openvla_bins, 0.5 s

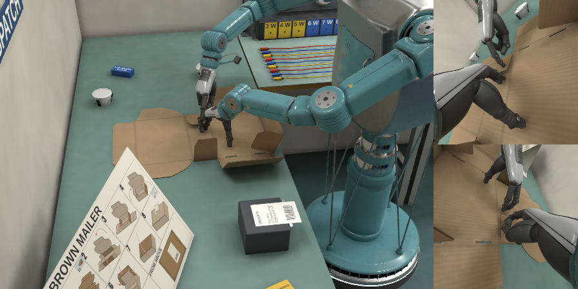R -31 -126 1801, 5 76 65, -43 60 -67, 0, tips 33 78 94, 27 108 122, 6 40 64. L 0 -28 1689, -1 80 60, 69 44 -57, 96, tips 15 11 122, 21 -106 124, 4 -105 125. Base. Camera 1753, -1 -81 -59

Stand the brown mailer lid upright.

121 81 109 103 161 129 0 128 128 128 129 132 127 128 128 128 150 109 122 128 128 128 244 128 128 128 128 128 128 128 128 129 128 128 128
